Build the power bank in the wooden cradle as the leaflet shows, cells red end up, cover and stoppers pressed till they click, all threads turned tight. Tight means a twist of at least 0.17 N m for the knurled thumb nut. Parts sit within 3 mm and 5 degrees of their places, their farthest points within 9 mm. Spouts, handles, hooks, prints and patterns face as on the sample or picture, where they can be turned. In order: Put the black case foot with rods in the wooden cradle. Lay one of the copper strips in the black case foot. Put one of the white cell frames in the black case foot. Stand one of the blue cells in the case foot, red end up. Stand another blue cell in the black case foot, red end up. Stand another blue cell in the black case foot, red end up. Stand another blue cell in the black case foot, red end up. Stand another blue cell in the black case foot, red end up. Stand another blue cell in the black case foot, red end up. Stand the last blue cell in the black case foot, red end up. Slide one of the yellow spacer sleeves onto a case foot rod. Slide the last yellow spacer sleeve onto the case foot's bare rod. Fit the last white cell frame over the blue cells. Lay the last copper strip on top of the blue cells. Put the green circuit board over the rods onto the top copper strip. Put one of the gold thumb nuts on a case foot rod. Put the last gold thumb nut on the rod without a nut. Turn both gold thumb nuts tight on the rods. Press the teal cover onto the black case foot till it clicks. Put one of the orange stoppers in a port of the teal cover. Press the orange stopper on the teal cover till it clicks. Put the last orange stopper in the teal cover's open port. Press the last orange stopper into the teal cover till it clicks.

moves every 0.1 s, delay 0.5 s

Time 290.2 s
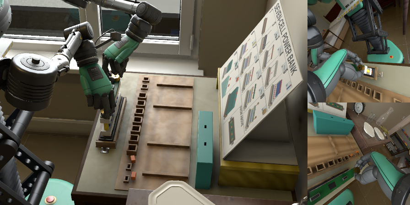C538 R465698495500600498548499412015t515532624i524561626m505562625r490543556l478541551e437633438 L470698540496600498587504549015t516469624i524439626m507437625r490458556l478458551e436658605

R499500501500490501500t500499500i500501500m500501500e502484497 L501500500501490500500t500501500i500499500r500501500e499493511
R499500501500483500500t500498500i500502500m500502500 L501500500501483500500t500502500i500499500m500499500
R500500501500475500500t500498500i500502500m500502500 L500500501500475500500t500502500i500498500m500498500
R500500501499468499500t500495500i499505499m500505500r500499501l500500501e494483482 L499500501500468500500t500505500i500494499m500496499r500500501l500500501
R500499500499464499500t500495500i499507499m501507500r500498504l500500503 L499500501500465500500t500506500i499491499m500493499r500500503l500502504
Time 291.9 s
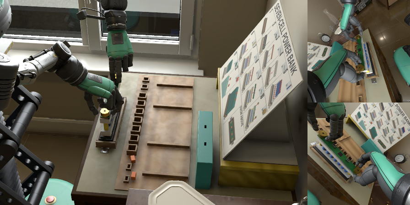C538 R465698495503600498598497521032t515523624i524571625m506571625r490541564l478540558e424615414 L470698540500600498478502598032t515476624i524430625m507429625r490460565l478461557e414655629

R502498500501476500500e510474514 L501500500500476500500e497512492
R502499500500480500500e507485510 L500500501501479500500e497517485
R502499500499480500500e501509499 L500500500501479500500
R500500500499477500500 L499501499500476500500
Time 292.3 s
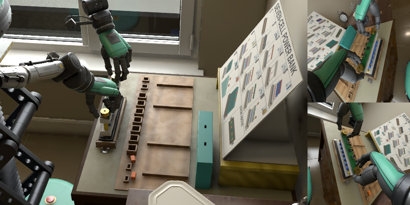C538 R465698495502600499574499567032t515523624i524571625m506570625r490541566l479540559e418610409 L470698540501600498433502574032t515476624i524430625m507429625r490459566l479461559e409657631

R499500499500473501500e495539490 L500500498501473500500
R500500499501469501500 L499500498501470501500
R500499500501466501500 L500500499501467501500
R501499501501464500500 L501500499500465501500
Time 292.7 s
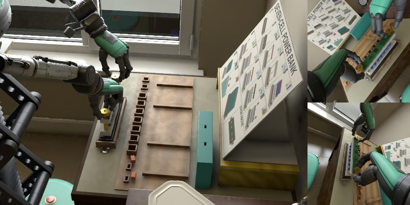C538 R465698495502600501545498590032t515523624i524571625m506570625r490541566l479539560e420601413 L470698540502600498410503544032t515476624i524429625m507429625r490459566l479461559e407664626

R500500501500464500500e519510519 L501500499500465502500
R500500501500469500500 L500500499500469502500
R501500501500475500500 L500500498500475502500
R500500500500479500500 L501499498500480501500e480519451
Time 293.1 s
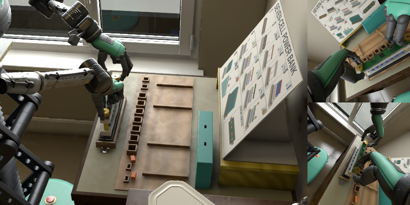C538 R465698494500600501508499600032t515523624i524571625m506570625r490541566l479539560e420615411 L470698539502600500400502507032t515476624i524430625m507429625r490459566l479461559e406673615

R500500500499480500500 L500499500500481501500e463522438
R500500500499480500500 L498502501501480502500e464515439
R500500500500482500500 L499501501501482501500e476505451
R500500501500489501500 L500501501501489500500
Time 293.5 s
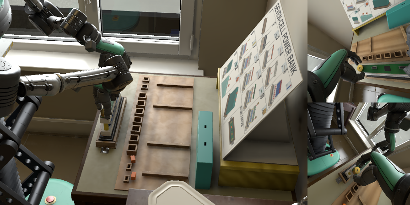C538 R465698495499600502460498592032t515523624i524571625m506570625r490541566l479539560e426620417 L470698539501600500409501459032t515476624i524429625m507429625r490459566l479461559e408681599

hold
hold
hold
R500499499500502499500t500502500i500497500m500496500 L499500499500502500500t500497500i500503500m500503500
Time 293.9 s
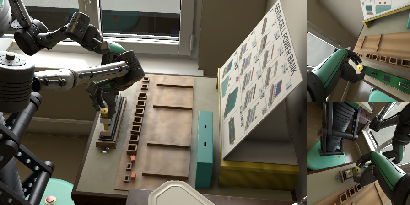C538 R465698495499600501434498575032t515523624i524571625m506570625r490541566l479539560e431622424 L470698539499600499425499434032t515476624i524429625m507429625r490459566l479461559e398688577

R500500499500504499500t500504500i500496500m500495500 L500500499500504500500t500496500i500504500m500504500
R500500500500505500500i500496500m500495500 L500500500500505500500t500496500i500504500m500505500
R500500500500506500500t500503500i500496500m500495500 L500499500500506500500t500496500i500505500m500505500
R500499500500511500500t500503500i500496500m500495500 L499500501500511500500t500497500i500504500m500505500
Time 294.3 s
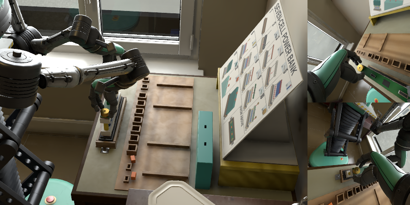C538 R466698495497600501427497568032t515523624i524571625m506570625r490541566l479539560e433622426 L470698539499600500432499427032t515476624i524430625m507429625r490459566l479461559e395688570

R499499500500518500500i500496500m500497499e491495487 L499500500500517499500t500497500i500505500m499500500
R499500499500526500500t500503500i500495500m500500499 L499500500501525499500t500497500i500505500m500499500
R500500499500532499500t500503500i500501500 L499500500501532499500i500501499m500502499
R500499499500534499500t500504500 L499500501500535498500t500490497i499504498m500507498r500500498l500500499
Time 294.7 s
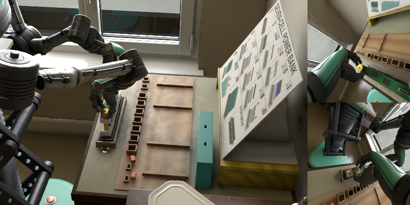C538 R466698495498600501430498571025t515526624i524567625m506566625r490541566l479539560e432622425 L470698539500600500429500430025t515473624i524433625m507433625r490459566l479461559e395688571

R500499499500535499500t500502499i499497499m500498499e481487480 L499500501500535498500t501483494i498508497m499510497r500500497l500500497
R499500500500535500500t501509498i498490498m500494498r500500497l500501498 L500499502500535499500t501482493i498509497
R499500500500535499500t502515495i498487497m500490497l501500497 L500499502500535499500t500482494i499510497m500510496r500500497
R500500500500531499500t503517495m500489496r500500497l501501497e493476495 L500499502499531499500t499483494r500500497l501499498
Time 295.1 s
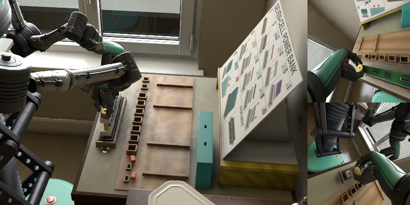C538 R465698495499600501450498587020t515529624i524563626m506564625r490541566l479539560e428621420 L470698539500600501414500449019t515470624i524437626m506435625r490459566l479461559e393688578

R500500499501527499500i499489497m499489496r500500497l501501497 L500499502499527500500l501499498
R500500499500524500500t502517495m499489496r500500497e499481501 L500499501499525500500r500500497l501499498e502492515
R499500500500524500500r500500497l500500498e495499496 L501499501500524500500l500500498e507488523
R499500500500524500500t502517494r500500497l500500498e491516491 L501499501500524500500t498483494r499500497l500500498
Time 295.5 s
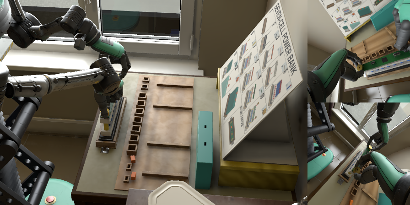C538 R465698495500600501498499600018t515531624i524563625m506565625r490541566l478539559e421616411 L470698539502600501400502497016t517468624i523437625m506437625r490459563l479461557e390687593

R499501499500526500500t502516495i498492497m500490496l500500498 L501499501500526500500
R500501499500530500500t503514495m500491496r500501497l500501498 L501499501499530500500r499499498l500499498
R500501500500534500500t503516495m500490496l500501498 L501499502499533500500
R501500500500536499500t503517494i498490496m499489495r500501498 L501499502500535500500
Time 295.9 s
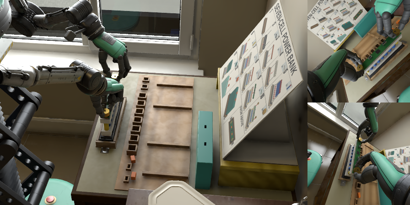C538 R465698495502600501542499591016t515532624i525561626m506563625r490541561l479540555e418608410 L469698539502600499409502542015t517468624i524438625m507437625r491459560l479460554e392681607

R500500500500537499500i498490497l500501498 L501499501500535500500r500499499l500499499
R500500500500536499500r499501499e516516515 L502499501499535500500e524491500
R500500501500536500500t502516495i498491497m500490496r499501499 L502499501499535500500
R500500501500536500500t501511497i498493498m500493498 L502499501500536500500t500483494m499510496r500498499
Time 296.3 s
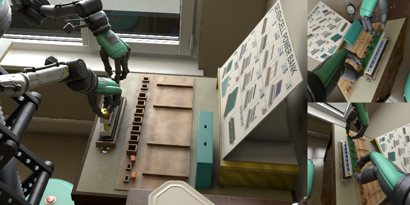C538 R465698495502600500570498572016t515532624i524561625m506564625r490541559l479540553e415615407 L469698539501600498429502571016t516468624i524438625m507437625r490459558l479459552e396677614

R500500501500535500500m500492497r500501499 L502499501500536501500
R500500500500535500500t502514496i498492498e522513528 L502499500500536501500
R500500500500535501500t502516495i498491497m500490496e522508530 L502499500500536500500
R500500500500536501500t502517495 L502499500500536500500
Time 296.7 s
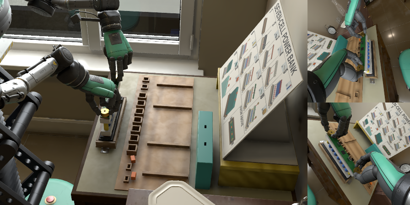C538 R465698495503600499596497527016t515532624i524561625m506563625r490542557l478542551e418624410 L470698540500600498472502596016t515468624i524438625m507436625r490458556l478458551e405671618

R500500500500536502500t502512497i499493498m500493497e515513528 L502499500500535500500
R499500500501535502500t502513496i499493497m500492497e513511527 L501499499500535500500e528487482
R499500501501533501500i499492497e513501525 L501499499500534500500e530480488
R499500501500527501500e513492521 L501500499500529501500e527476493
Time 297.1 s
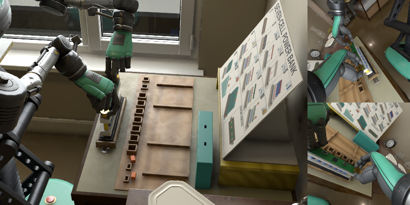C538 R465698495503600499597497476016t515531624i524561626m506563625r490543556l478542550e426631420 L470698540498600497523503597015t516468624i524438625m506437625r490457556l478458551e417669614

R500500501500520501500t501515495i498491497m499490496e511488516 L501500500500520501500e521480495
Rt502517495i498490497m499489496 L501499500500510500500
R499500500500503500500t502517494m499489495
hold
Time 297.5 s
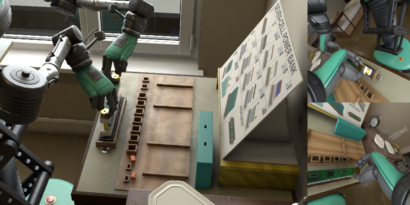C538 R465698495500600498572499431016t515531624i524561626m506563625r490543556l478542550e433635431 L470698540497600498568503573015t516468624i524438625m506437625r490457556l478458551e428665607

hold
R499500501501498500500t501511497i498493498m500493498e501495499 L501499499501499500500t500489497i499506499m500507498e502497501
R499500501501495500500t500503500i500498500m500498500e502489498 L501500499501496500500t500497500i500501500m500502500e502494505
R499500500500489500500t500499500i500501500m500501500e502484496 L500500500500490500500t500501500i500499500m500499500e498493511
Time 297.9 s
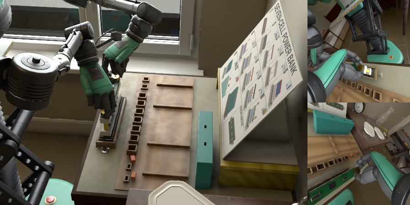C538 R465698496499600499548499412016t515532624i524562625m506564625r490543556l478542550e437632438 L470699540496600498587505550015t516468624i524438625m506437625r490457556l478458551e436657605

R499500500500482500500t500498500i500501500m500501500 L500500500500483500500t500501500m500499500
R499500501499473500500i500502499m500502499 L500500500500474500500t500502499i500498499m500498499
R499500500499467500500t499498500i500502500m500503500e493484481 L499500500500468500500t500502500i500498500m500498500
R500500500499464499500t499494500i500507499m500506500r500499502l500499501 L499499501500465500500t500505500i500494500m500495499r500501502l500501501e476505525
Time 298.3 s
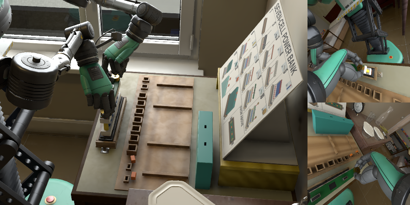C538 R465698496500600499548499412016t516532624i524562626m506564625r490543556l478542550e437632438 L470698540496600499587504550016t516468624i524438625m507436625r490457556l478458551e436657605

R500499500499464498500r500497503l501498505 L499499501500464500500t500505501i499493501r500504504l501503503
R499499499500464499500i499504500m500503500r500498506l500498504 L499499500500464500500i499496500m500497500r500501505l500501504
R499499499500465500500r500499504l501498504 L499499500500464499500t500503500r500503505l501502504
R500500499500465500500l500499504 L499499500500464499500r500500506l500501506
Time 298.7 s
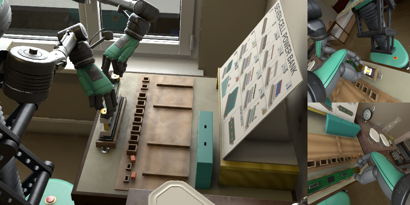C538 R465698496500600498568499427021t516530624i524565626m506565625r490543556l478542550e437626435 L471699540496600498572504569020t516470624i525436625m507434626r490457556l478458551e433656611

R500500499500464500500r500500502l501500504 L498500500500465500500
R500500498500464500500r500500502e478488477 L499500500500465500500
R500499498500465500500r500500502 L499500499500464500500r500500502
R500499498500465501500r500500502l500500501 L499499499500464500500
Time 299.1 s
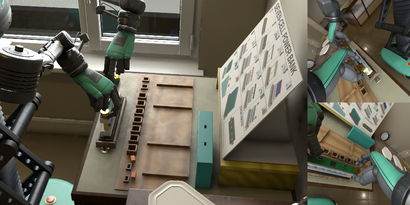C538 R465698496502600497597497477032t515524624i524571625m506571625r490540560l478540554e430618422 L470698540498600497522503597031t515476624i524430625m507429625r490459560l478460554e420657624

R500500498500465501500r500500502e486489489 L499499499500464500500
R501500499501465501500r500500502e489492491 L499500500500464500500
R500500499501465501500e498484500 L500500500500465500500
R501499500501471501500 L500500500500471500500
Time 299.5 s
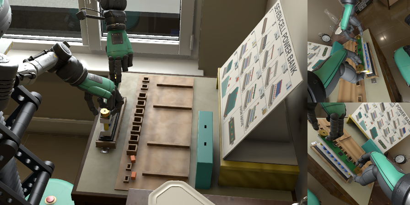C538 R465698495503600498597498523032t515524624i524571626m506571625r490540563l479539558e423615414 L470698540500600497477502597032t515477624i524430625m507429625r490460565l478461559e414655630

R502498500500477500500e510474514 L501500500500477500500
R502499500499480500500e506487508 L501501500500480500500
R501500500500480500500 L500500499501479500500
R500500500500476500500e494533488 L499500499501476500500
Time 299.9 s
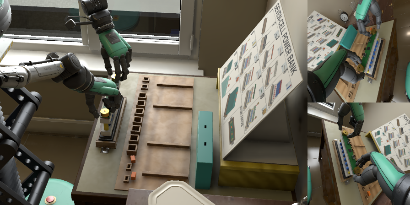C538 R465698495502600499573499568032t515524624i524571626m506571625r490540565l478539559e418610409 L470698540501600498432503573032t515477624i524430625m507429625r490460566l478461559e409657631

R500499499500472500500 L500499499501473500500
R500500498500469501500 L500500499501469501500
R500499500501466501500 L501499499500466501500
R500500502501464501500 L500501499500465501500
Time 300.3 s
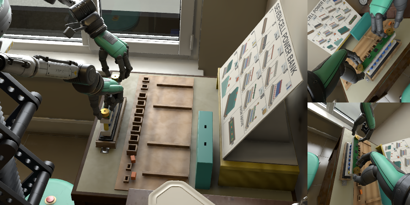C538 R465698495502600500544499590032t515524624i524571626m506571625r490540566l478539559e420601413 L470698540502600498410503543032t515477624i524430625m507429625r490460566l478461559e406664626

R500500502500464500500e518511519 L500500499500465502500
R500500501500469500500 L500500499501470502500
R501499500500476500500 L501499498501477501500e502509468
R500501500500480500500 L501500498500481501500e478521452
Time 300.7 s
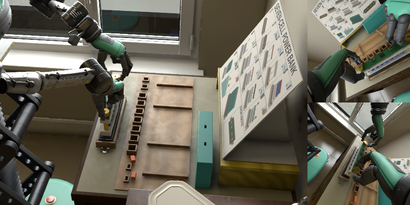C538 R465698494501600501507499600032t515524624i524571626m506571625r490540566l478539559e420614411 L470698539503600500400503505032t515477624i524430625m507429625r490460566l478461559e407674615

R500500500500481500500 L500500500500481501500e463523439
R500500500499481500500 L498501501500481502500e465515440
R500499500499483500500 L499501501500482501500e475506450
R500500501499489500500 L500501501501489500500
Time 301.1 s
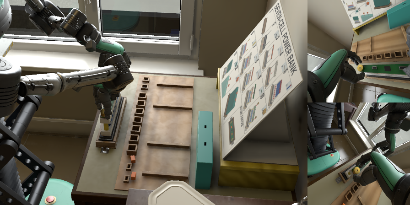C538 R465698495499600502459498591032t515524624i524571626m506571625r490540566l478539559e426620417 L470698539501600500409501458032t515477624i524430625m507429625r490460566l478461559e409680599

L501500501501496500500
L500500500
hold
hold
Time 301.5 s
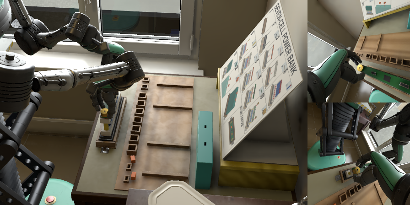C538 R465698495499600501434498575032t515524624i524571626m506571625r490540566l478539559e431622423 L470698539499600499425499434032t515477624i524430625m507429625r490460566l478461559e398688577

hold
R500499500500502500500t500504500i500494500m501495500 L500500500500502500500t500496500i500504500m500505500
R500499500500504500500 L500500500500504500500
R500500500500505500500t500504500i500494500m500495500 L500500500500505500500i500504500m500505500
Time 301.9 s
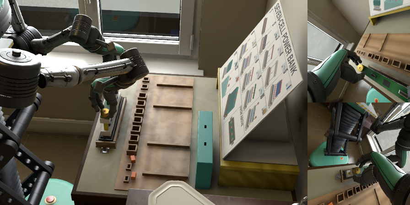C538 R466698495498600501427498569032t515524624i524571626m506571625r490540566l478539559e432622426 L470698539499600500432499427032t515477624i524430625m507429625r490460566l478461559e395688570

R500500500501506500500t500503501i500494500m500495500 L500499500500506500500t500497500i500504500m500505500
R500500499501511500500t500503501i500494500m500495500 L500499500500511499500t499497500i500504500m500505500
R500499499500517500500t500504500i500498500m500495500e491496487 L500500500500517499500i500504500m500500499
R499499499500525500500t500502499i500497499m500499499 L499500500501525499500t500497500i500505500m500499499
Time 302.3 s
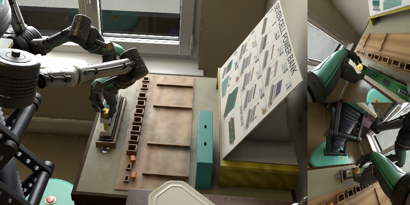C538 R465698495498600500429499570028t515525624i524568626m506569625r490540566l478539559e432622426 L470698539499600500431499428028t515475624i524432625m507432625r490460566l478461559e395688570

R499500499500531499500t501510497i499494498m500496498 L499500501501531499500t500499500i500501500m499503499
R499500499500535499500t502516495i498491497m499492496r500500497l501500497e480491478 L499500501500535498500t501491498i499504499m499507499r500500498l501500499
R500499500500535499500t502521493i498489496m499488495 L499500501500535498500t501483495i498508497m499510497r500500497l501499497
R500499500500535499500t502519494r500500497 L499500501500535499500t501481494i498510497m500509497
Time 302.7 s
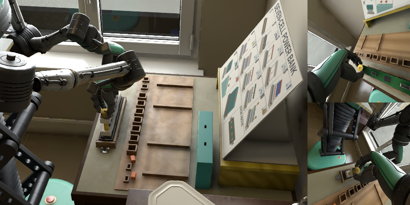C538 R465698495498600501441498581020t515528625i524562626m506563626r490540566l478539559e430621422 L470698539500600500419500441020t515471624i524437625m507436626r490460566l478461559e394688575

R500500499500535499500r500500497l501500498e487480488 L500500501499535499500t500481494i498512496m500510496r500500497
R500499499501531500500i498490497l500500498 L500499501499531499500t500482494r500500497l500500498
R500499499500527500500r500500497l500500498 L500499501500527500500l500500498
R500500499500525500500r500500497l500500498e499479502 L500499501500525500500i499512496r500500497l500499498
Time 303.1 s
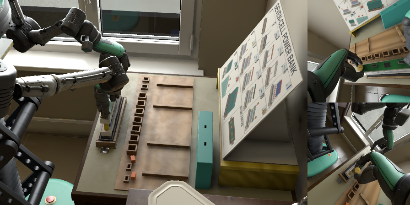C538 R465698495500600501479499598016t515531624i524561626m506564626r490540564l479539558e424619415 L470698539501600501402502479017t516470624i524437626m506438625r490460565l479461559e391688586

R499500500500524500500e496495498 L500499501499524500500r500500497l501499498
R499500500500524500500r500501497l500501498e491515491 L500499501499524500500
R499500499500526500500 L500499501500526500500r500499497l500499498
R500500499499530499500 L500500501500530500500
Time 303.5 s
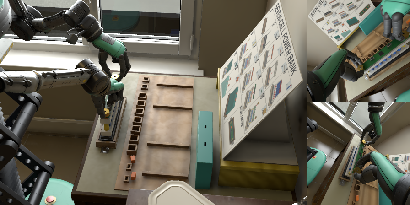C538 R465698495501600501526499597016t515531624i524561625m506563625r490540561l479539555e419612410 L470698540503600500403503525016t516469624i523437626m506439625r490460562l479460556e390685601

R501500499499534499500r499501499l500501499 L501500501500533500500
R501500500500536499500 L501500501500535500500
R501500500500536499500 L501499501500535500500t499482494r499499499l500500499
R501500500500536499500r500502499l500501499e516515514 L501499501500535501500
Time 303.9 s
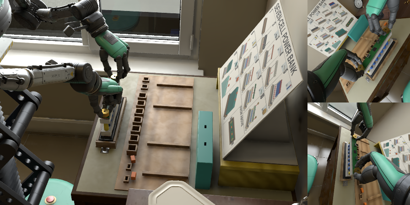C538 R465698495501600501558499582016t515531624i524560626m506563625r490541558l479540553e417610409 L470698540502600498418502558015t516469624i524437626m506439625r490460559l479459553e393680610

R500500500500536499500 L501500501499536501500
R500500500500535500500 L501500502499536501500t500483494r500498499
R500500501500535500500e522514525 L501499502500536501500
R500500500500536500500 L501499501500536500500
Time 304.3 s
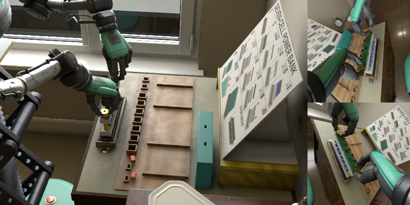C538 R465698495502600499592498539016t515531624i524560626m506563625r490542557l478541552e416623408 L470698540501600498460502592015t516469624i524437626m506439625r490459557l478458552e403672618

R499499500500536501500e521509529 L501500501500536500500
R499499500500535501500 L501500501500535500500
R500500500500535501500e515512528 L501500501500535501500
R500500500500535502500e513512527 L501500501501536501500e529488481
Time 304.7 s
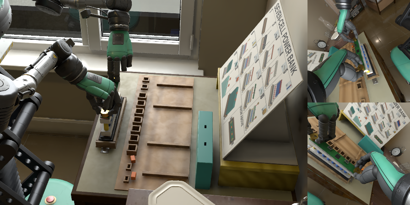C538 R465698495503600499600497495016t515531624i524560626m506563625r490543556l478542551e422628414 L470698540499600497504503600015t515469624i524437626m506439625r490457556l478458551e411670617

R499499500501533502500e513501525 L501500501501534500500e530480488
R499500500501528501500e513491520 L501500501500528500500t501485496i498510497m499509497e526477494
R499500501500520500500e511488515 L501500501500520500500t501483495i498512496m499510496e519480497
R499499501500510500500 L501500502501511500500
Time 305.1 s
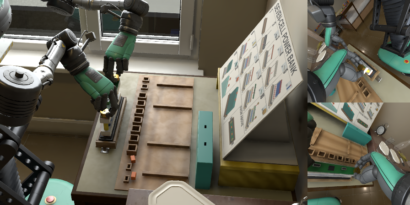C538 R465698496502600498584498446016t515531624i524560626m506563625r490543556l478542551e430633426 L470698540498600497553504585015t515469624i524437626m506439625r490457556l478458551e422667611

hold
R498500501500500501500
hold
hold
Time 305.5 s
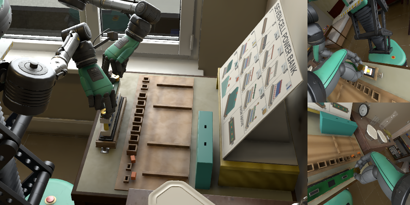C538 R466698495500600499553499415016t515531624i524560626m506563625r490543556l478542551e436634436 L471698540496600498584504554015t515469624i524437626m506439625r490457556l478458551e434660605

R500500501500500500500 L500500501500500500500
hold
L500500501
hold
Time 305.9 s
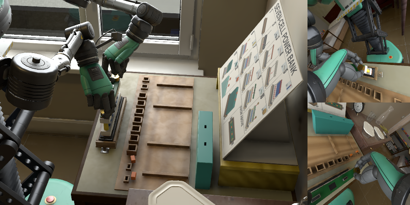C538 R465698495499600499548499412016t516531624i524561626m506563625r490543556l478542551e437632438 L471698540496600499587504548015t515468624i525437626m506439625r490457556l478458551e436657605

R500500500500500500500 L500500500500500500500
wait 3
R499499501500497500500t501516495i499492497m500490496 L500500501500498500500t501485496i497510497m500508497
R498499501500494500500t500507498i499497499m500496498e501490498 L500500502501495500500t501494499i499504499m500503499e500495507
R498499501500488500500t500499500i500501500m500501500e502482495 L500500502501490500500t500501500i501500500m500499500e499492513
R499499501500482500500 L500500502500483500500i501499500
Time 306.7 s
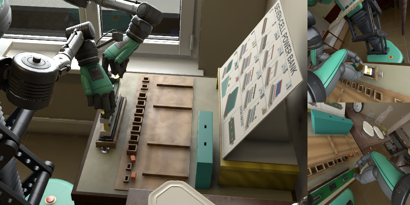C538 R466698495499600498547499412016t515531624i524560626m506563625r490543556l478542551e437632439 L470698540496600498587505548015t515469624i525437625m506439625r490457556l478458551e436657605

R499500501500474500500t499498500i500501500m500502500 L500500502500474500500t500502500i500498500m500499500
R499500500499468499500t499498500i500501500m500502500e493484481 L499500501500467500500t501502500i500498500m500499500
R499499500499465499500t499495500i500504500m500504500 L499499500500464500500t501504500i500495500m500497499
R499499500499464499500t499492500i499508499m500506500r500499502l500499501 L499499500500464500500t501505500i500494500m500494499r500501502l500501501e474504524
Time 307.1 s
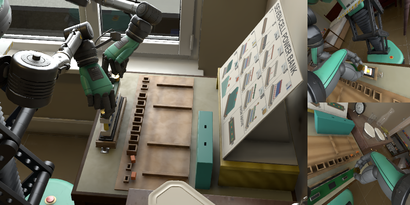C538 R465698495500600498552499414017t516531624i524561626m506563625r490543556l478542551e437631438 L471698540496600499585504553017t515469624i524437626m506438626r490457556l478458551e436657606

R499500499500464499500t499495500i499508499m500504500r500498506l501498505 L500499501500464500500t500504500i499496500m500493499r500502506l501502505
R499500499500465499500t500498500i500504500r500498504l500498504 L499500500500464499500m501496500r500502504l500501504
R500500499500465500500r500498506l501498506 L499499500500464499500m501499500r500502506l500501503
R500499499500464500500i500499500r500499505 L498499499500464500500t500501500m500501500r500501505l501502503
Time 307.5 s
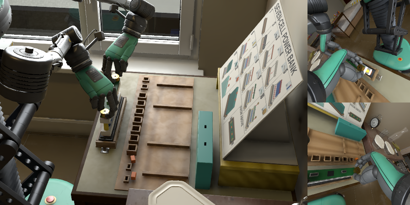C538 R465698496501600498581498441022t516528624i524564626m506566626r490543556l478542551e436624433 L470698540497600498558503581022t515472624i525434626m506435626r490457556l478458551e431656614

R500499498500464500500r500499505l501499504 L499500500500464500500m500501500r500501505
R500499498500465500500r500500502e480484480 L499500500500465500500r500500502l501501503
R501500498500465501500r500500501 L499499499500465500500r500500501
R501500499500465501500r500500501e486489488 L499500499500464500500r500500501
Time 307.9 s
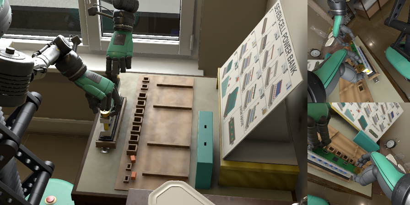C538 R465698496503600498599497490033t515523624i524572626m506571626r490541560l478540555e430618422 L470698540499600498510502600032t515476624i524430626m506428625r490459560l478460555e420657624

R501500499500465501500e489495491 L499500500500464500500l500499501
R500499499501465501500e497486499 L500500499500465500500
R501499499501471501500 L500500499500470500500
R502499500500477500500e509475513 L501500500500476500500e497512492
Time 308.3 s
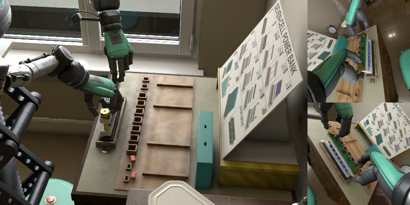C538 R465698495503600499591498541033t515523624i523571625m506571626r490540565l479539559e421613412 L470698540500600498459502591032t515476624i524430626m506429625r490460565l479462558e412655630

R502499500500480500500e506490507 L501500501500479500500e497517486
R501499500500479500500e498513498 L500500500501478500500
R500500500500475500500e496534491 L499501498501475500500
R500499499500472500500 L500499498501473500500
